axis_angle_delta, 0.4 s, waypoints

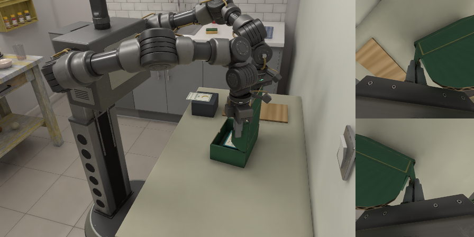R 628 -70 162, 0 0 -100, 62 -78 0, 2. L 628 162 164, 0 0 -100, -62 -79 0, 2. Base. Camera 837 -858 734, -41 74 -53, 89 46 -5

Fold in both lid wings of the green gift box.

right position: -1.5 2.2 -0.3; rotation: 0.03 -0.11 -0.99 37.0; gripper: 0.0
left position: -1.5 -2.2 -0.3; rotation: -0.04 -0.10 0.99 36.8; gripper: 0.0
base: 0.0 0.0 0.0
